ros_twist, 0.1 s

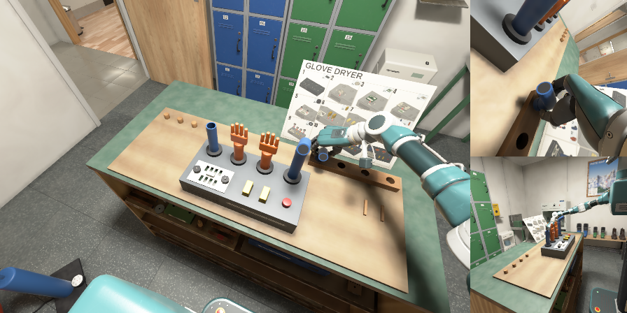R 681 -65 72, 26 0 -97, 0 100 0, 26, tips 15 26 124, 24 67 126, 6 66 125, -10 40 66, -21 39 60. Base. Camera 124 27 658, 56 25 -79, 40 -92 0

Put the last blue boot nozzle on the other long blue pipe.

twist: {linear: {x: -0.003, y: -0.001, z: 0.142}, angular: {x: 0.00, y: 0.00, z: 0.00}}
gripper: {position: 0.009}
thumb: {thumb_x: 0.002, thumb_y: -0.014, thumb_z: -0.001}
index: {index_x: 0.000, index_y: 0.000, index_z: 0.000}
middle: {middle_x: 0.000, middle_y: 0.000, middle_z: 0.000}
ring: {ring_x: 0.000, ring_y: 0.000, ring_z: 0.000}
little: {little_x: 0.000, little_y: 0.000, little_z: 0.000}
cmd_vel: {linear: {x: 0.000, y: 0.000}, angular: {z: 0.00}}
